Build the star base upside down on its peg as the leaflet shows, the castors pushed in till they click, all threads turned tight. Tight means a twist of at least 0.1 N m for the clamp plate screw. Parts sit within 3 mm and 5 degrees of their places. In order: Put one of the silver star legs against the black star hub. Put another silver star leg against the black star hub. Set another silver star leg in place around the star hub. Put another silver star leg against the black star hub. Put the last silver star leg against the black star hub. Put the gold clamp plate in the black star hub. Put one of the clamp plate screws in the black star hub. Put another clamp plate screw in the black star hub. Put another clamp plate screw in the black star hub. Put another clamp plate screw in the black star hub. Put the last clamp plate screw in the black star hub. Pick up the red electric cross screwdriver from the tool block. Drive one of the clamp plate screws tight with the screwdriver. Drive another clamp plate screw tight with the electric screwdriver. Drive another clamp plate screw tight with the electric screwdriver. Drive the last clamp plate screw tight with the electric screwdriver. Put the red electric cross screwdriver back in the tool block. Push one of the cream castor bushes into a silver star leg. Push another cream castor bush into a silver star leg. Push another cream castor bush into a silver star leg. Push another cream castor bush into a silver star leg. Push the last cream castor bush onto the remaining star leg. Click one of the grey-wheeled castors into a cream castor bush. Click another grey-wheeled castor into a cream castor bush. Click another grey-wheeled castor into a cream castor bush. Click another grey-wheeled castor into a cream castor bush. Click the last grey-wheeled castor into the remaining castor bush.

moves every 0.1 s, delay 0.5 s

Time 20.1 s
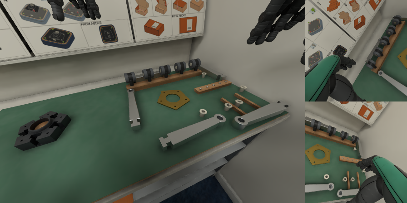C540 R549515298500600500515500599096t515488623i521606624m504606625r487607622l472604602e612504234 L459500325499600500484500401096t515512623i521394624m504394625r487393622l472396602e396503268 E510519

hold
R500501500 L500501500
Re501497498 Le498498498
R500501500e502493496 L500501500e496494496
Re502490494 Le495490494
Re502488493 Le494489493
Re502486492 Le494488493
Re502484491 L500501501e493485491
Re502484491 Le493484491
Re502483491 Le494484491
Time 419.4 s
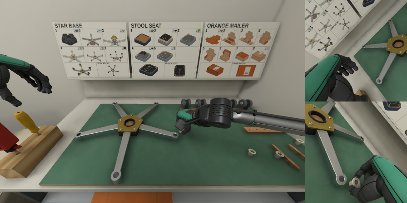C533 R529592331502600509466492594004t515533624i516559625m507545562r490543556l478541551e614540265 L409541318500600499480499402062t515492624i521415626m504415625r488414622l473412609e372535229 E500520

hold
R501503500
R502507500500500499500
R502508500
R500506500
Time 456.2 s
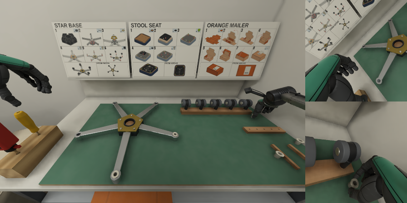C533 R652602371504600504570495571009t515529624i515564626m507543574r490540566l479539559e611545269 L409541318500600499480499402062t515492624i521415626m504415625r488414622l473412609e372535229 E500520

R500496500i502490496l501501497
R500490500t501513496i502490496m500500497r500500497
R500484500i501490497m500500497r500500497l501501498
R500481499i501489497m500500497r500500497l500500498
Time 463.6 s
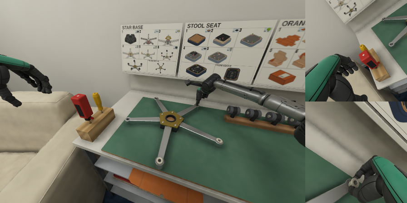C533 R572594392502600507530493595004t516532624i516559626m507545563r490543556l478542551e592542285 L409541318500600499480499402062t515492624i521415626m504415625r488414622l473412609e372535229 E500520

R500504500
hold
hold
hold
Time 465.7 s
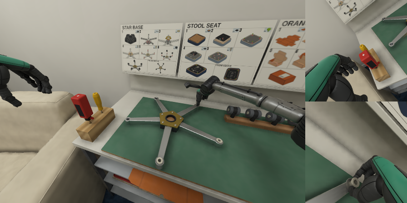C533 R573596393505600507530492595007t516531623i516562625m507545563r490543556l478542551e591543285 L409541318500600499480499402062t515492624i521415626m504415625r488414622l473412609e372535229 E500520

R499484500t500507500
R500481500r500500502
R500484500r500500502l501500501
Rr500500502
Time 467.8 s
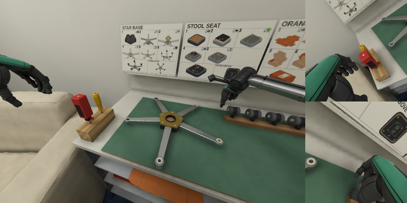C533 R598582370506600506553491584015t515526624i515569626m506543574r490540566l478539560e612537267 L409541318500600499480499402062t515492624i521415626m504415625r488414622l473412609e372535229 E500520

R541500463499511500500
R541500463499512500500
R540500463500512501500
R540500462500512501500
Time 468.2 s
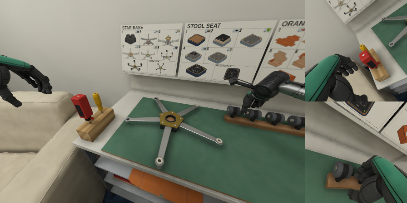C533 R616582354506600506567492573017t515525624i515569626m506544574r490540566l478539560e622538252 L409541318500600499480499402062t515492624i521415626m504415625r488414622l473412609e372536229 E500520

R541499462499512500500
R541499463499512500500
R540500463500512500500e502505473
R540500463500512500500e501506475
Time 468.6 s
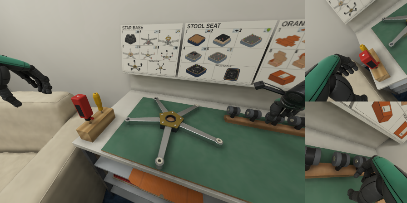C533 R634582338506600504579492561017t515525624i515569626m506544574r490540566l478539560e627540237 L409541318500600499480499402062t515492624i521415626m504415625r488414622l473412609e372535229 E500520

R540500463500511500500e500505477
R541499463500511500500e499504480
R541500462500512500500
R540500462500512501500
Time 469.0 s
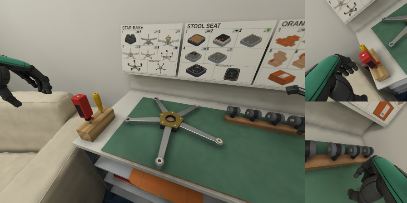C533 R652582322506600503589493545017t515525624i515569626m506544574r490540566l478539560e628541224 L409541318500600499480499402062t515492624i521415626m504415625r488414622l473412609e372535229 E500520

R540499463500512500500
R540499463499512500500
R540500464499512500500
R539502464500511500500e499503494
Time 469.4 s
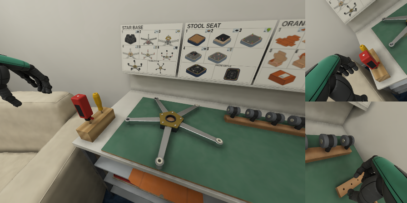C533 R670582306506600502595493530017t515525624i515569626m506544574r490540566l478539560e628543213 L409541318500600499480499402062t515492624i521415626m504415625r488414622l473412609e372535229 E500520

R536506467500510500500e499504496
R529514473500509500500
R522523480500507499500
R512527489
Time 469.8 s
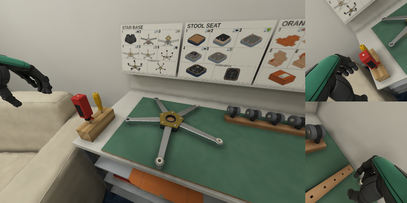C533 R687582289505600501599495512017t515525624i515569626m506544574r490540566l478539560e627544207 L409541318500600499480499402062t515492624i521415626m504415625r488414622l473412609e372535229 E500520

R504526496
R500516499
hold
R500500500
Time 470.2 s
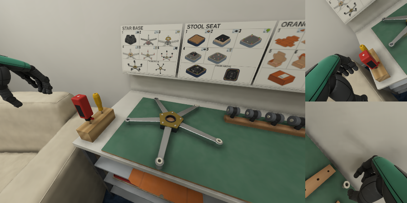C533 R702587277505600501600495498017t515525624i515569626m506544574r490540566l478539560e626545206 L409541318500600499480499402062t515492624i521415626m504415625r488414622l473412609e372536229 E500520

hold
R500501500
R502508501
R503515501500501500500
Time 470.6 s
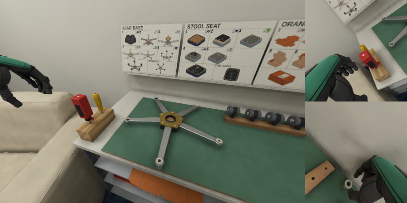C533 R704595275506600500600494496017t515525624i515569626m506544574r490540566l478539560e626545205 L409541318500600499480499402062t515492624i521415626m504415625r488414622l473412609e372536229 E500520

R503517500
R501515500
R500509500
hold
hold
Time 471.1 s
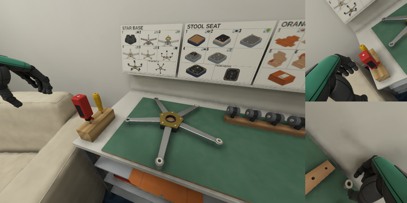C533 R704597275506600500600494496017t515525624i515569626m506544574r490540566l478539560e626545206 L409541318500600499480499402062t515492624i521415626m504415625r488414622l473412609e372536229 E500520

hold
Rt500505500i500494500
hold
Ri500494500
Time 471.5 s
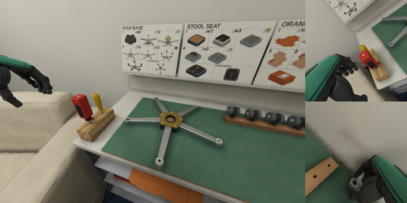C533 R705603275506600500600494495017t515525624i515569626m506544574r490540566l478539560e627545207 L409541318500600499480499402062t515492624i521415626m504415625r488414622l473412609e372536229 E500520

Rt500504500i500493500
Rt500504500i500494500
Rt500504500i501493500
Rt500503499i500495498m500500499
Rt500507498i501492497m500500497r500500498l501500498
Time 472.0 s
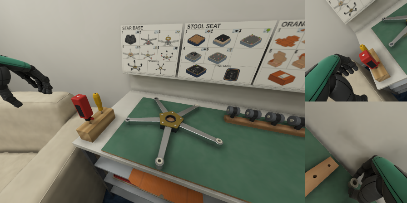C533 R705603275506600500600494495011t515528624i516565626m506544574r490540566l478539560e627545207 L409541318500600499480499402062t515492624i521415626m504415625r488414622l473412609e372536229 E500520

Rt501512496i502489495r500500497
Rm500500497l501500497
R500497500t501513497i501490497m500500497r500500497
R500491500t501512497i501490497m500500497r500500497l501500497
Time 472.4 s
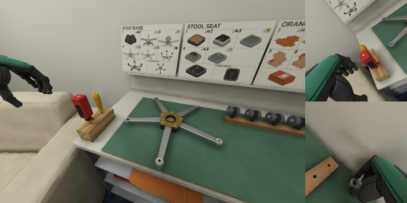C533 R705603275506600500600494495007t515530625i516560627m506544575r490540566l478539560e627545207 L409541318500600499480499402062t515492624i521415626m504415625r488414622l473412609e372536229 E500520

R500484500t501511497m500500497
R500480500m500500497r500500497l500500498
R499483500m500500497l500500498
hold
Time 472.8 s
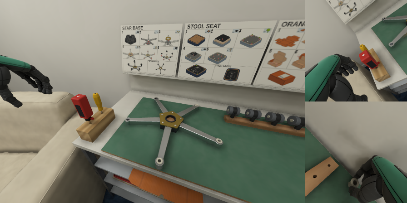C533 R705603275506600500600494495004t515532624i516558625m506544571r490540563l479539557e627545207 L409541318500600499480499402062t515492624i521415626m504415625r488414622l473412609e372536229 E500520

R500498500m500500497r500501498l500501498
hold
hold
R489491506500497500500m500501498r499501498l500501499e499504496
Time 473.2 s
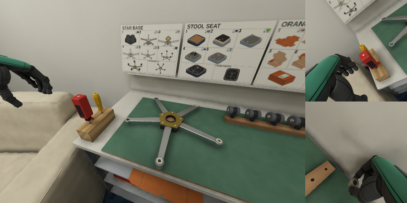C533 R705596275506600500600494495004t515532624i516559625m506544568r490540560l479539554e627545206 L409541318500600499480499402062t515492624i521415626m504415625r488414622l473412609e372536229 E500520

R477485512500495500500
R464488517500493500500
R456494522500491501500r500502499l500501499
R452498524500490501500
R451500525500490500500e499502497
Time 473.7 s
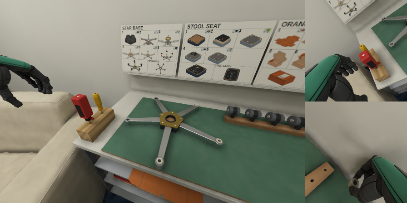C533 R705595275506600500600494495004t515532624i516559625m506545565r490541558l479540552e627545206 L409541318500600499480499402062t515492624i521415626m504415625r488414622l473412609e372536229 E500520

R451500525499490500500e500503500
R451500525499490501500
R451500525500490501500
R451501524500490501500
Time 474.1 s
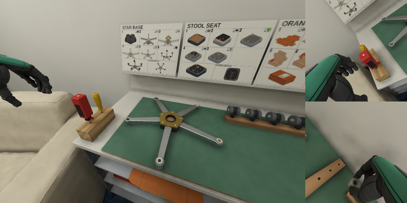C533 R691590282506600501600494506005t515532624i516559625m506546563r490542556l478541551e626545202 L409541318500600499480499402062t515492624i521415626m504415625r488414622l473412609e372535229 E500520

R452500524500490501500
R452500525500490501500
R452500525500490501500
R451500524500490501500e505500522
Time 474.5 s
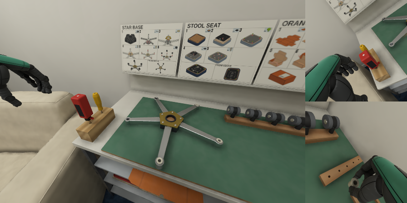C533 R669590293506600501598494520005t515532624i516559625m506546563r490543556l478542551e625546202 L409541318500600499480499402062t515492624i521415626m504415625r488414622l473412609e372535229 E500520

R451500524500490500500e503500525
R452499524500490500500
R452500523499490501500
R451500523500490501500
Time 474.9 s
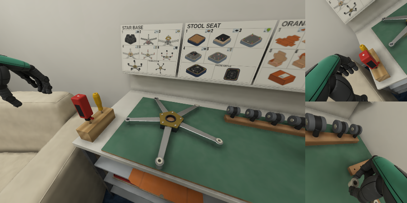C533 R648590303506600502594494535005t515532624i516559625m506546563r490543556l478542551e627544207 L409541318500600499480499402062t515492624i521415626m504415625r488414622l473412609e372535229 E500520

R450500522500490500500
R450500521500490500500
R450499521500490500500
R450499520500490501500
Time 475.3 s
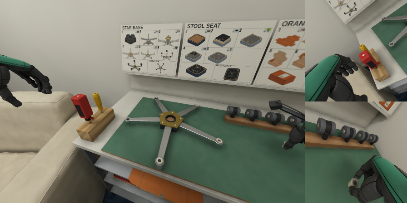C533 R627590313505600503587494548005t515532624i516559625m506546563r490543556l478542551e628543217 L409541318500600499480499402062t515492624i521415626m504415625r488414622l473412609e372535229 E500520

R449500519500490501500e489493539
R449500518500490500500
R449499517500490500500
R448500516500490501500
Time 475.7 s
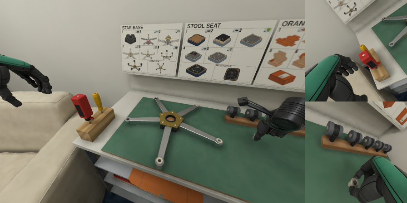C533 R605590323505600503579494561005t515532624i516559625m506546563r490543556l478542551e628541232 L409541318500600499480499402062t515492624i521415626m504415625r488414622l473412609e372535229 E500520

R448499515501490501500
R449500514500489500500e478495534
R448499514500489500500e474493534
R447499514501490500500
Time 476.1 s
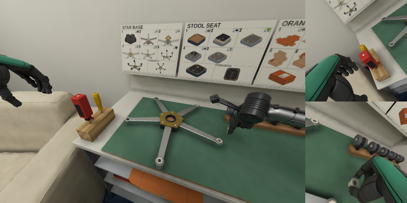C533 R583590331505600503569494572005t515532624i516559625m506546563r490543556l478542551e623538249 L409541318500600499480499402062t515492624i521415626m504415625r488414622l473412609e372535229 E500520

R447500512501490500500
R448500511500490501500
R447499511500489501500e467496526
R447500511500489500500
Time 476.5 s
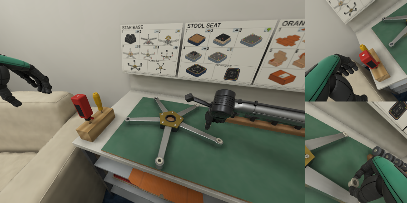C533 R560590337504600504557495582005t515532624i516559625m506546563r490543556l478542551e614537265 L409541318500600499480499402062t515492624i521415626m504415625r488414622l473412609e372535229 E500520

R447499511501490500500
R447499510501490501500
R448500510500489500500e462500517
R448500511500489500500t502511497e460499515
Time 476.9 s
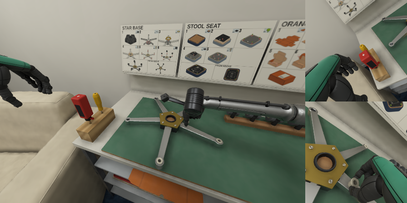C533 R537590343503600504544495589005t515532624i516559625m506546563r490543556l478542551e601537279 L409541318500600499480499402062t515492624i521415626m504415625r488414622l473412609e372536229 E500520

R447499511501490501500e459501512
R447499510501490501500e460502509
R447499511501490500500e457502507
R448500511500490500500e456504504
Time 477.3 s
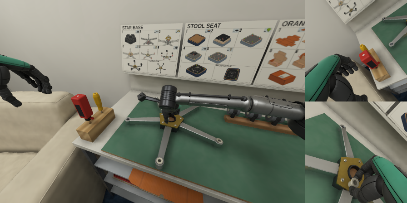C533 R514590347503600505530495595005t515532624i516559625m506546563r490543556l478542551e585536288 L409541318500600499480499402062t515492624i521415626m504415625r488414622l473412609e372535229 E500520

R451500511501490501500e457504502
R456501509501491501500
R466507507501493501500e470513498
R477509505501495501500e479516498
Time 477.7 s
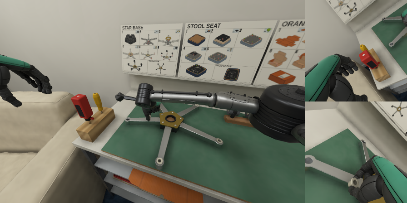C533 R491590352502600505515495599005t516532624i516559625m506546563r490543556l478542551e567536294 L409541318500600499480499402062t515492624i521415626m504415625r488414622l473412609e372535229 E500520

R489507503e490512498
hold
R501500500501500500500
hold
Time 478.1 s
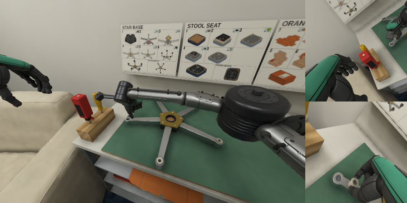C533 R469591356502600505500495600005t516532624i516559625m506546563r490543556l478542551e548538294 L409541318500600499480499402062t515492624i521415626m504415625r488414622l473412609e372535229 E500520

hold
R502502501
R503505501
R503506501500500499500
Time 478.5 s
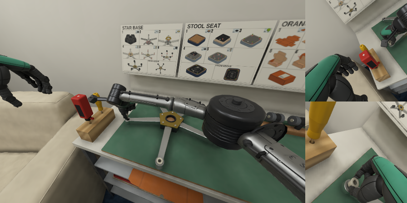C533 R463593357501600505496495600005t516532624i516559625m506546563r490543556l478542551e542543294 L409541318500600499480499402062t515492624i521415626m504415625r488414622l473412609e372535229 E500520

R502505500
R500505500
R500505500
hold
